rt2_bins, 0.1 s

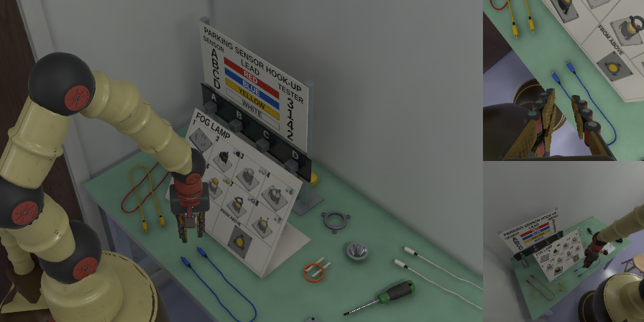R 356 50 176, 5 16 -99, 82 -57 -5, 26. Camera -228 -933 1496, 44 57 -69, 77 -64 -4

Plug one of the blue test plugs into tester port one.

0 127 135 123 122 122 151 205
